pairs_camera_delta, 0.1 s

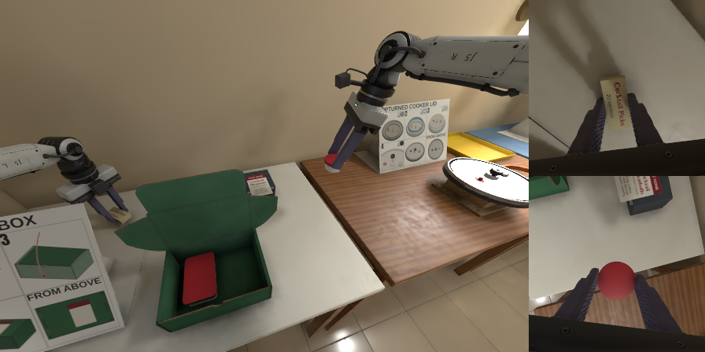R 207 -54 515, -20 71 67, 12 -66 74, 57. L -506 131 606, 0 76 64, 37 -60 71, 34. Base. Head 3 40. Camera 529, 0 -76 -64

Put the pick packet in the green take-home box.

R: position x=+1 y=+3 z=-4 rotation rx=+4.0 ry=-11.3 rz=-11.5 grip=-10 | L: position x=+10 y=-26 z=-26 rotation rx=+0.0 ry=-0.4 rz=-0.3 grip=-9 | base forward=+0 left=+0 turn_left=+0.0 | head pan=-0.1 tilt=+0.0
